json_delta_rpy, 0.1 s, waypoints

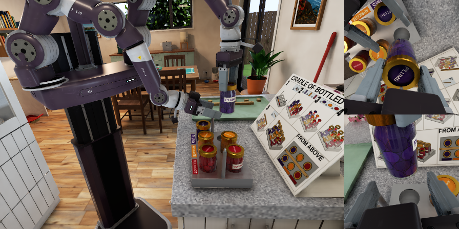R 421 244 178, 60 70 -38, 76 -65 0, 80. L 455 280 273, 1 0 -100, 3 100 0, 56. Base. Camera 760 -334 480, -63 65 -43, 73 68 -6

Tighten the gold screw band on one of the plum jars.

{"right": {"position": {"x": 10.4, "y": 11.2, "z": 0.9}, "rotation": {"roll": -0.2, "pitch": -0.1, "yaw": -0.4}}, "left": {"position": {"x": 0.2, "y": 0.2, "z": 1.0}, "grip": 0.48}, "base": {"forward": -0.1, "left": 0.3, "turn_left": 0.0}}
